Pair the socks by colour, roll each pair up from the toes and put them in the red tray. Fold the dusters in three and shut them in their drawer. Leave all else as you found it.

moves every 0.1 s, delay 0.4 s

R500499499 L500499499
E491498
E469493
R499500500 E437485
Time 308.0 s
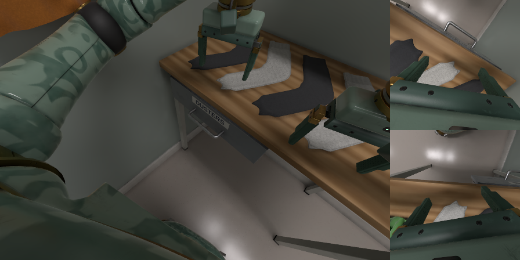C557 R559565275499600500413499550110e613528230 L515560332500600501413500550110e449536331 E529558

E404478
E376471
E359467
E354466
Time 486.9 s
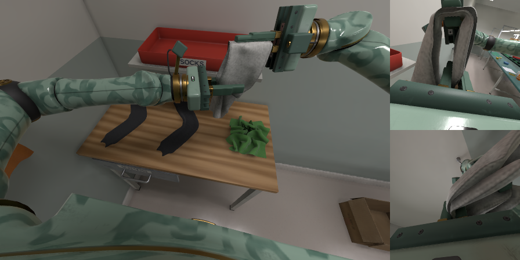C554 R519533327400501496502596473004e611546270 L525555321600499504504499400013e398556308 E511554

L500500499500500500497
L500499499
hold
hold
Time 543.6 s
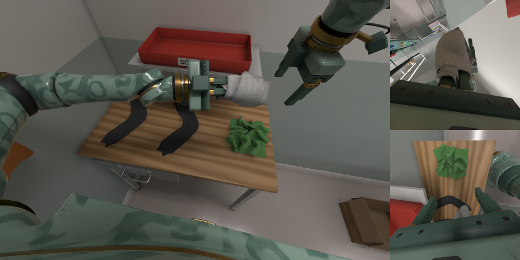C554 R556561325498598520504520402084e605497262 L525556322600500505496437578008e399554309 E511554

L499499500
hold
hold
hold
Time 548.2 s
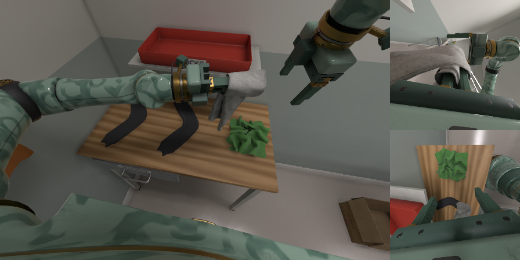C554 R557560324499598521504521402084e606496260 L525554322600497505499404471009e399560307 E511554

L500500500456502498500
L500499500457501497500
L500500499458501497500
L500499499462501498500
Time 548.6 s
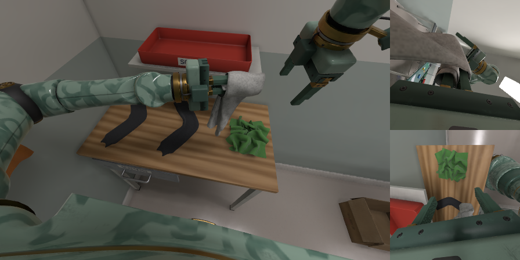C554 R557560324499598521504521402084e606496260 L525554321600497505495406535009e399557307 E511554

L500500499466501498500
L500499499471501498500
L500499499476501498500
L500499500481501499500
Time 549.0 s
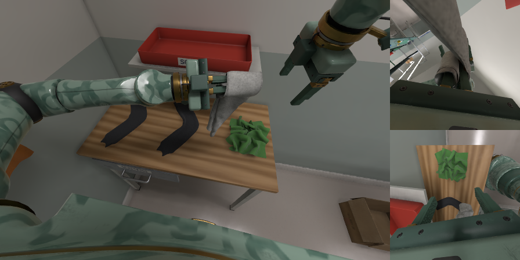C554 R557560324499598521504521402084e606496260 L525554322600497505494446584009e399556308 E511554

L500500500485501499500
L500500499491500500500
L500500499496500500500
hold
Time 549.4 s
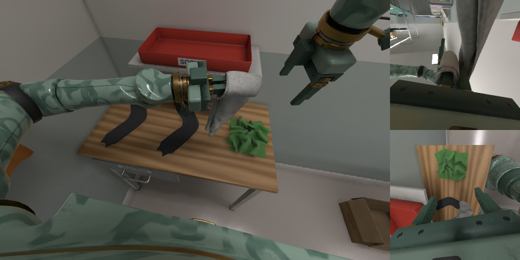C554 R557560324499598521504521402084e606496260 L525554321600497505494484599009e399557308 E511554

hold
hold
hold
hold
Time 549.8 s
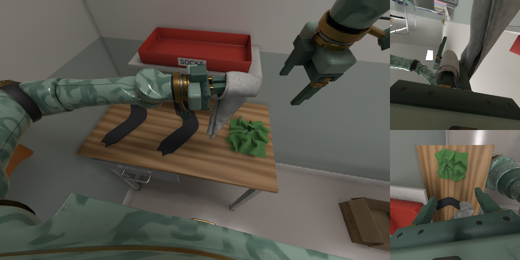C554 R557560324499598521504521402084e606496260 L525554322600497505495496600009e399556308 E511554

hold
hold
hold
hold
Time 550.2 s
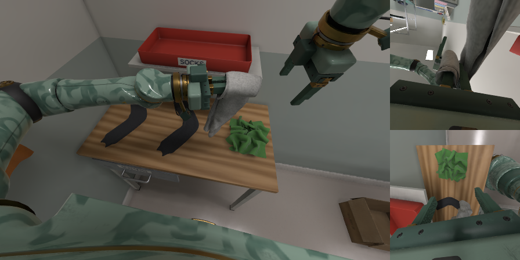C554 R557560324499598521504521402084e606496260 L525554322600497505495496600009e399556308 E511554

hold
hold
L499499500
L499499501503499500500
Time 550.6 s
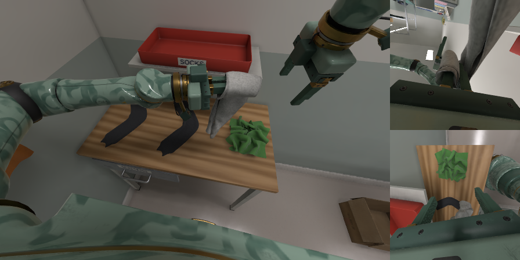C554 R557560324499598521504521402084e606496260 L525554322600497505495495600009e399556308 E511554

L500499501514499501500
L500500500526499501500
L500500499535499502500
L500500499540498503500
